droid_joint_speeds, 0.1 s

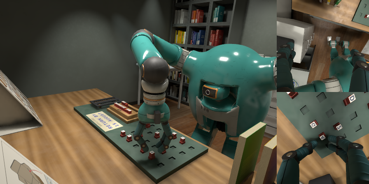R joints 133 37 -106 66 -59 77 91, 595 -41 62, -6 1 -100, -74 67 5, 24, tips 0 -21 146, 12 20 147, -12 20 146. L joints 150 97 -73 118 -46 115 -26, 329 277 322, 0 -1 -100, -1 -100 1, 126, tips 0 75 145, 12 -74 147, -12 -74 147. Torso joints 367. Base. Camera 1002 219 376, -75 -60 -29, -63 77 4

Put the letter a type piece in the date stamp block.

[-0.12, -0.04, -0.03, 0.02, -0.06, -0.13, 0.02, 0.89, 0.000, 0.000, 0.000, 0.000, 0.000, 0.000, 0.000, 0.000, 0.000, 0.00, 0.00, 0.00, 0.00, 0.00, 0.00, 0.00, 0.00, 0.000, 0.000, 0.000, 0.000, 0.000, 0.000, 0.000, 0.000, 0.000, 0.000, 0.000, 0.000, 0.00]
